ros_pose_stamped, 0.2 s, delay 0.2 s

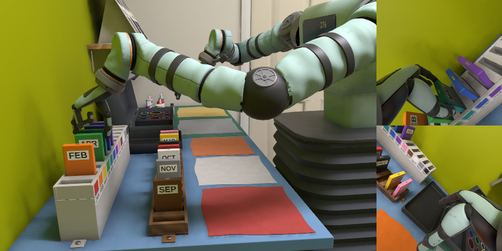R 415 -215 179, 0 0 -100, 100 0 0, 81, tips 13 -10 103, 18 89 104, 3 90 105. L 664 152 160, 0 -1 -100, -100 0 0, 34, tips 12 -7 104, 13 -70 105, 5 -38 52. Base. Camera 480 829 345, -4 -97 -25, -100 5 -3
right_pose: {position: {x: 0.4149, y: -0.2155, z: 0.1786}, orientation: {x: -0.707, y: -0.707, z: 0.000, w: 0.001}}
right_gripper: {position: 0.0806}
right_thumb: {thumb_x: 0.0127, thumb_y: -0.0103, thumb_z: 0.1033}
right_index: {index_x: 0.0178, index_y: 0.0890, index_z: 0.1043}
right_middle: {middle_x: 0.0034, middle_y: 0.0896, middle_z: 0.1053}
left_pose: {position: {x: 0.6644, y: 0.1521, z: 0.1604}, orientation: {x: 0.706, y: -0.709, z: 0.005, w: 0.003}}
left_gripper: {position: 0.0344}
left_thumb: {thumb_x: 0.0122, thumb_y: -0.0071, thumb_z: 0.1044}
left_index: {index_x: 0.0128, index_y: -0.0701, index_z: 0.1054}
left_middle: {middle_x: 0.0053, middle_y: -0.0381, middle_z: 0.0525}
base: {forward: 0.0000, left: 0.0000, turn_left: 0.000}

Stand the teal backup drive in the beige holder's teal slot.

right_pose: {position: {x: 0.4150, y: -0.2154, z: 0.1786}, orientation: {x: -0.707, y: -0.707, z: 0.000, w: 0.001}}
right_thumb: {thumb_x: 0.0126, thumb_y: -0.0103, thumb_z: 0.1033}
left_pose: {position: {x: 0.6645, y: 0.1521, z: 0.1604}, orientation: {x: 0.706, y: -0.709, z: 0.005, w: 0.002}}
left_gripper: {position: 0.0496}
left_thumb: {thumb_x: 0.0120, thumb_y: 0.0054, thumb_z: 0.1044}
left_index: {index_x: 0.0124, index_y: -0.0828, index_z: 0.1054}
left_middle: {middle_x: 0.0053, middle_y: -0.0371, middle_z: 0.0575}
